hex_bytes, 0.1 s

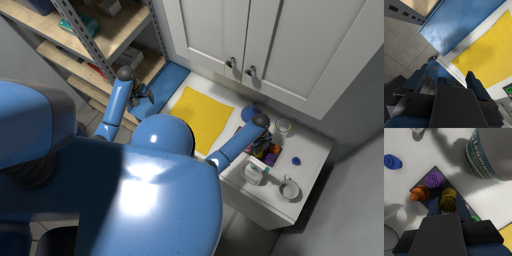R 199 1177 405, 9 98 -19, -90 -1 -44, 37. L -368 1036 627, 0 100 0, 100 0 5, 94. Base. Camera 1246, -10 91 41, 99 11 0

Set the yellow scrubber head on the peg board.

800800800800800800B8C800800800800800800000800800800
